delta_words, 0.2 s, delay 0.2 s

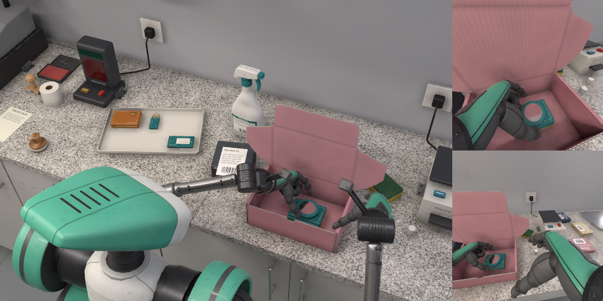R 254 1067 820, -37 82 44, 76 -1 65, 96, tips 15 -12 123, 21 106 124, 4 106 125, -13 107 122, -28 104 102. L 159 1224 981, 52 82 -25, -42 -1 -91, 52, tips 15 -1 125, 15 -92 125, 6 -43 74, -10 -41 66, -21 -39 59. Base. Camera 1295, -3 72 70, 100 5 0

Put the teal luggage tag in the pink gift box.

R right 0 L left 54 up 67 away 7 ccw 3 open 1t500500500i500500500m500500499r500500500l500500500
